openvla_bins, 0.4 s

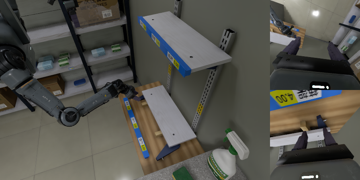R 18 47 1171, 65 37 66, -30 -67 68, 54. L -356 -407 941, 8 69 72, -44 -63 64, 94. Base. Camera 954, -8 -69 -72

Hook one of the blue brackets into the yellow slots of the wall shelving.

120 113 143 128 129 129 146 128 128 128 128 128 128 255 128 128 128
